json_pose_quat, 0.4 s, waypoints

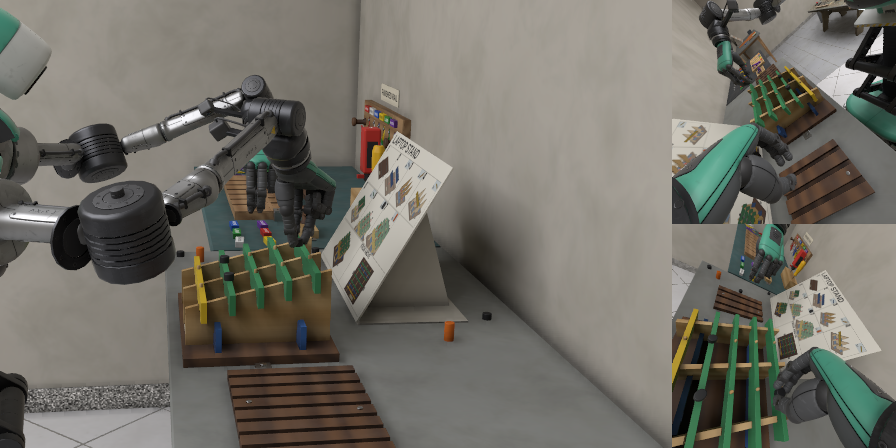R 579 -100 167, 1 0 -100, 62 79 0, 6, tips 15 35 124, 24 55 125, 6 58 125, -9 41 57, -21 41 51. L 586 256 141, 0 0 -100, 9 100 0, 18, tips 15 -31 124, 23 -64 126, 6 -63 125, -10 -40 66, -22 -39 59. Base. Camera 227 -1507 531, 28 93 -23, 96 -28 3
{"right": {"position": [0.579, -0.100, 0.167], "rotation": [0.004, 0.325, 0.946, -0.001], "gripper": 0.006, "thumb": [0.015, 0.035, 0.124], "index": [0.024, 0.055, 0.125], "middle": [0.006, 0.058, 0.125], "ring": [-0.009, 0.041, 0.057], "little": [-0.021, 0.041, 0.051]}, "left": {"position": [0.586, 0.256, 0.141], "rotation": [0.001, -0.045, -0.999, 0.000], "gripper": 0.018, "thumb": [0.015, -0.031, 0.124], "index": [0.023, -0.064, 0.126], "middle": [0.006, -0.063, 0.125], "ring": [-0.010, -0.040, 0.066], "little": [-0.022, -0.039, 0.059]}, "base": [0.000, 0.000, 0.000]}

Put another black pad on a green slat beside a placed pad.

{"right": {"position": [0.522, -0.082, 0.133], "rotation": [-0.003, 0.229, 0.974, -0.001], "gripper": 0.000, "thumb": [0.015, 0.046, 0.121], "index": [0.022, 0.050, 0.123], "middle": [0.006, 0.053, 0.122], "ring": [-0.010, 0.043, 0.056], "little": [-0.021, 0.040, 0.051]}, "left": {"position": [0.587, 0.256, 0.140], "rotation": [0.002, -0.042, -0.999, -0.001], "thumb": [0.015, -0.030, 0.124], "index": [0.023, -0.063, 0.125], "ring": [-0.010, -0.040, 0.065]}}
